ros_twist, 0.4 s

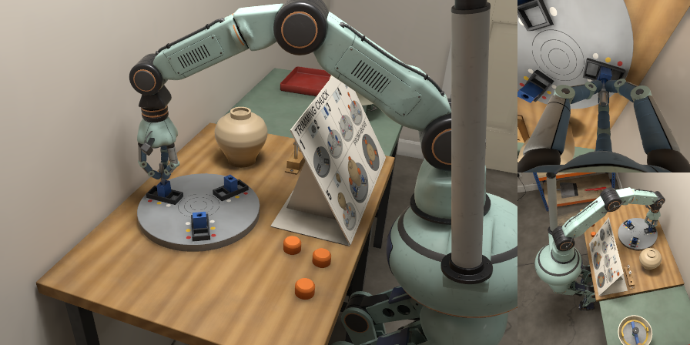R 586 130 95, 0 0 -100, 98 -21 0, 5, tips 0 -11 146, 9 5 146, -9 5 146. Base. Camera -48 1036 766, 33 -78 -53, -92 -39 0

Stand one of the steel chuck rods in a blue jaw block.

twist: {linear: {x: 0.000, y: -0.001, z: 0.005}, angular: {x: 0.00, y: 0.00, z: 0.00}}
gripper: {position: 0.013}
thumb: {thumb_x: 0.000, thumb_y: -0.029, thumb_z: 0.008}
index: {index_x: 0.030, index_y: 0.017, index_z: 0.012}
middle: {middle_x: -0.028, middle_y: 0.017, middle_z: 0.011}
cmd_vel: {linear: {x: 0.000, y: 0.000}, angular: {z: 0.000}}
